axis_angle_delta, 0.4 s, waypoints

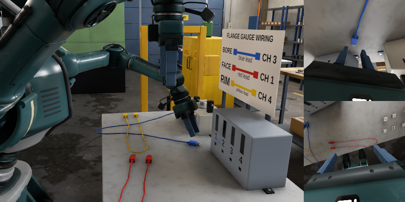R 406 -96 330, 0 0 -100, 0 -100 0, 110. L 558 250 55, 36 -23 -90, 53 85 -1, 40. Base. Camera 323 -726 440, 7 96 -26, 100 -7 1

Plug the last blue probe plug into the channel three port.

right position: 0.0 0.0 0.0
left position: -0.6 -0.2 -3.9; rotation: 0.61 0.30 0.73 0.7
